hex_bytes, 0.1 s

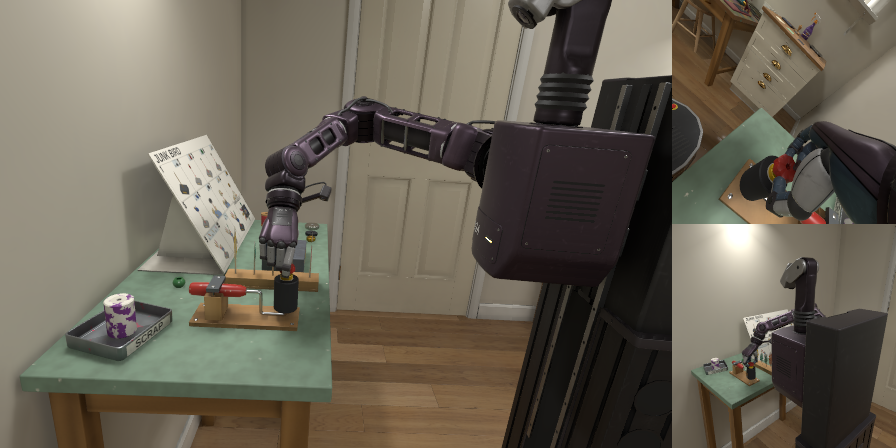R -67 304 646, 0 100 1, 5 1 -100, 12, tips 14 22 90, 15 57 91, 5 37 59, -8 33 53, -18 33 48. Base. Camera 400, 2 30 95, 100 -7 0

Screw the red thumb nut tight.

8008008007EB7FC955FFF8008008008008008008008007EC8008007EE800800800800800800
